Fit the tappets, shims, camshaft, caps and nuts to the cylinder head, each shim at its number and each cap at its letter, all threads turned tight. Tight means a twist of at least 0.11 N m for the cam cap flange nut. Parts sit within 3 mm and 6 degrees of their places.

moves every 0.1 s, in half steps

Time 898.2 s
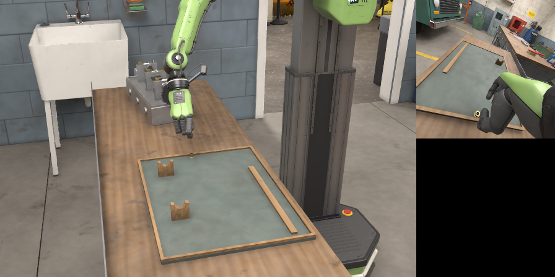C526 R483656580516599506498506400013t517527606i517567607m506544574r490540566e498556647

R498548499e500546500
R498546499e500544500
R498540499e500542497
R500526497e501532496
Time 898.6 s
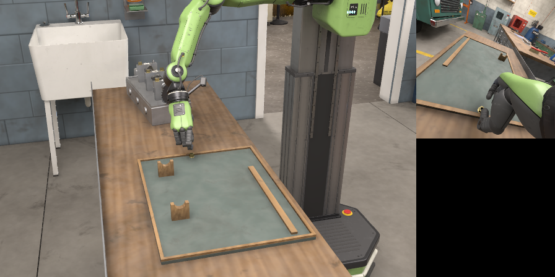C526 R483665580517598506499506400013t517527606i517567607m506544574r490540566e498565647

R500510497e501514498
hold
hold
hold
hold
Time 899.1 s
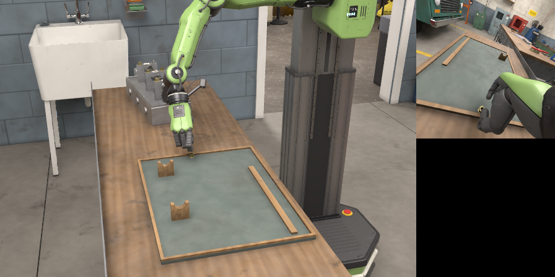C526 R483665580517598506499506400013t517527606i517567607m506544574r490540566e499567647

R502514501499502507500
R503524503497506513500
R503526503495508515500
R502522501495508515500
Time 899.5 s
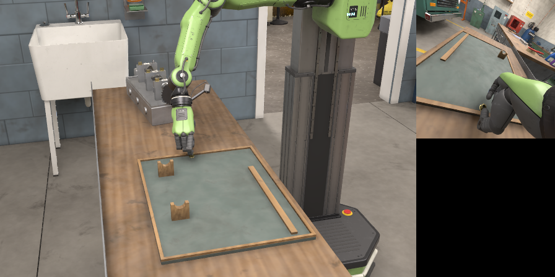C526 R483669580510599504495504400013t517527606i517567607m506544574r490540566e498568648

R502520501494510516500
R502516501494510516500
R502508501497506510500
hold
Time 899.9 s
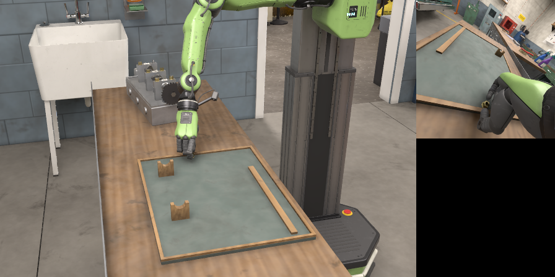C526 R483672580500600500489500401013t517527606i517567607m506544574r490540566e498569650

hold
Rt501504500i501496500
Rt501505500i501495500
R502500501
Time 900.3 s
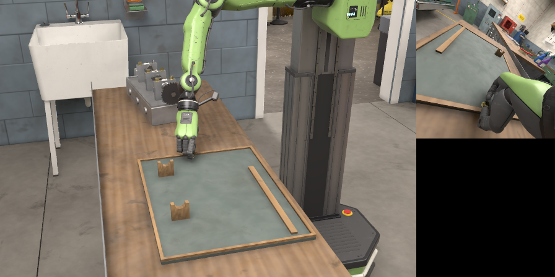C526 R483672580500600500489500401009t517530606i518564608m506544574r490540566e498569650

Ri500495500
Ri500495500
Rt500501500i500495500
Rt500502500i500501500
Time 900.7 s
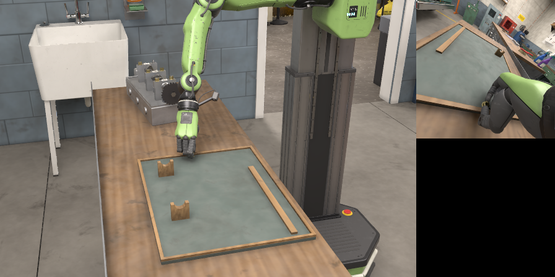C526 R483672580500600500489500401004t518533606i518559608m506544574r490540566e498569650

Rt500503500i500501500
Rt500504500
hold
R500500500t500499499i500498499
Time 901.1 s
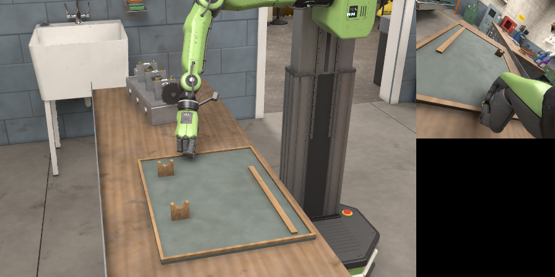C526 R483672580500600500489500401002t518536606i518561608m506544574r490540566e498569650

Rt500501498i501496498m500500498r500500498
Rt500502498i501495497m500500497r500500497
Rm500500497
Rt500504499m500500497r500500497
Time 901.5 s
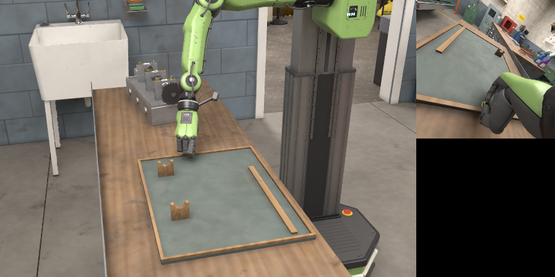C526 R483672580500600500489500401002t518535605i519559607m506544571r490540564e498569650

Ri500496499m500500497r500500497
Rm500500497
R500498500m500500497r500500497
R500490500e500490500
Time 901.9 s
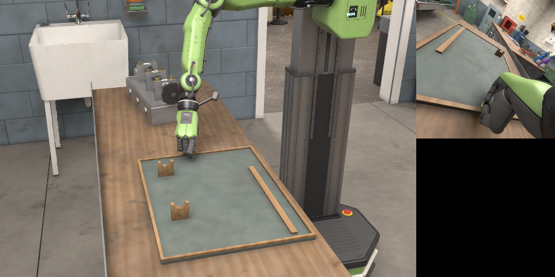C526 R483672580500600500489500401002t517535606i518559608m506544567r490540560e498569650

R500474500t501504498i501495497m500500497r500501497e500472500
R502456501e501460498
R503450503m500500497r500501498e501454498
R503452503e500454500
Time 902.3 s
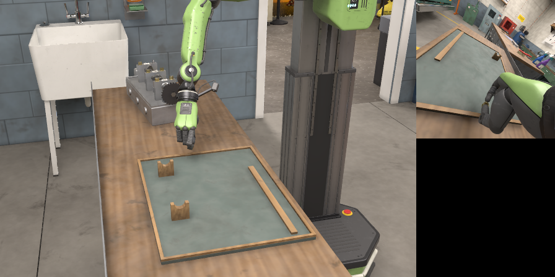C526 R483663580500600500489500401002t518535606i518559607m506544564r490541557e498562650

R500464503t500505498i501496498m500501498r500501498e499464502
R500482503e499482502
R500496500
hold
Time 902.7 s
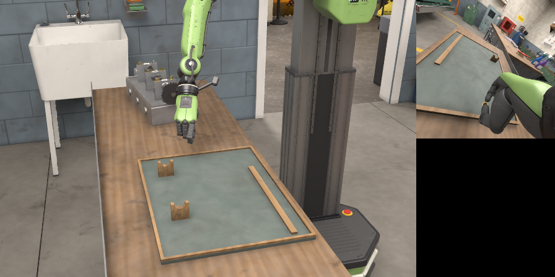C526 R483660581500600500488500401002t518535606i519559607m506545563r490542556e498557650

hold
hold
hold
R502494491
R505478470
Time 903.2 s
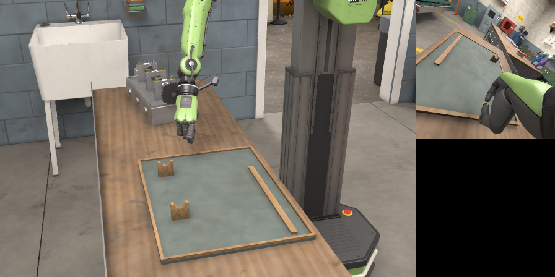C526 R483659580500600500489500401002t518535606i519559607m506545563r490542556e498557650

R510464451
R513462448
R510476467
R505490488
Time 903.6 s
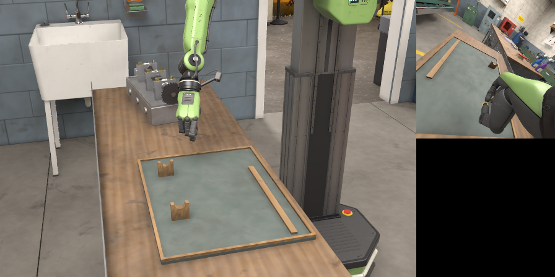C526 R485653571500600500489500401002t518535606i519559607m506545563r490542556e500551642

hold
hold
hold
R501502498
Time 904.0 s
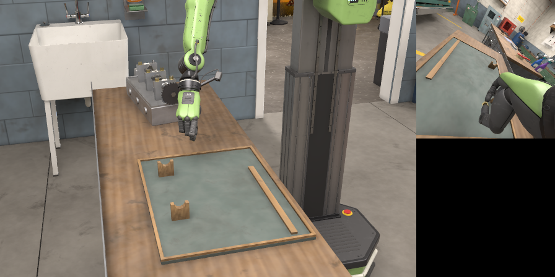C526 R485653571500600500489500401002t518535606i519559607m506545563r490542556e500551642

R500512500e500514500
R500528500e500530500
R500546500e500540500
R498556499e501546498
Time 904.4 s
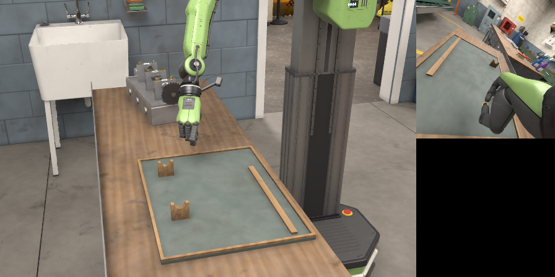C526 R485657571500600500489500401002t518535606i519559607m506545563r490542556e500556642

R500556497e501546498
R500554497e501544498
R500550497e500544500
R498540496e499544502
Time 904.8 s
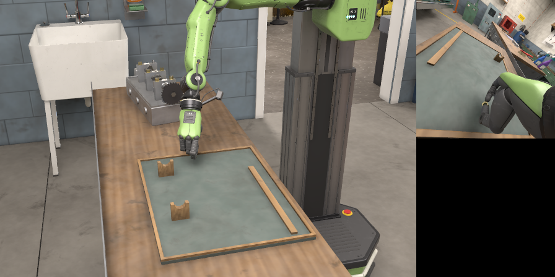C526 R485669571499600501488500401002t518535606i519559607m506545563r490542556e501567641

R498522496e499530502
hold
hold
R502500501
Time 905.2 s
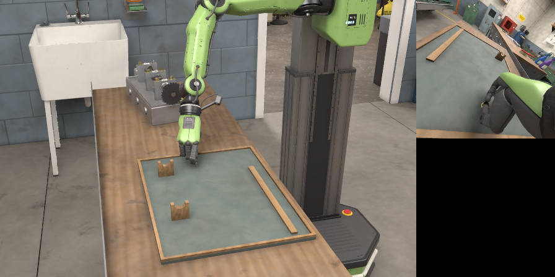C526 R485672570500600500489500401002t518535606i519559607m506545563r490542556e501570642

hold
Rt501504498i500496499r500501500
Rt500502499i500498500
Rt500499500i500501500r500499500
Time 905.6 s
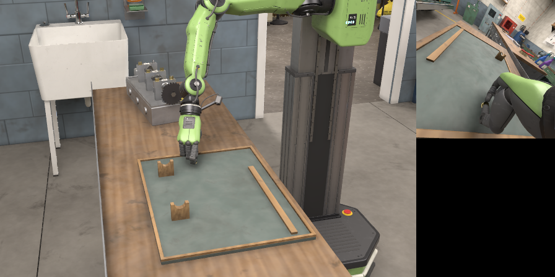C526 R485672570500600500489500401002t518535606i518559608m506545563r490543556e501570641

Rt500498500i500502500r500499500
Rt500496500i500504499
Rt500495501i500505500m500500501r500500501
Rt500496500m500499505r500499505
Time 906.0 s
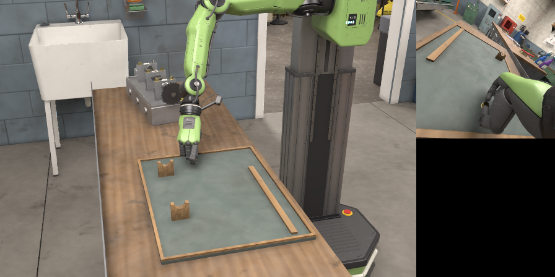C526 R485672570500600500489500401007t518532606i518562607m506545563r490542556e501570641

Rt500498500i499502500m500500506r500498507
Rm500500506r500499507
Rm500500506r500500505
Rm500499505r500500503
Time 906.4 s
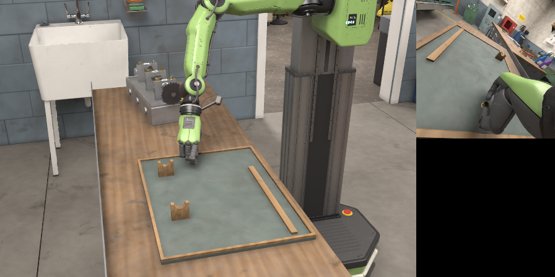C526 R485672570500600500489500401010t518530606i518564607m506544569r490540563e501570642

Rm500500502r500500502
Rm500500502
hold
R500494500
R500480500e500480500
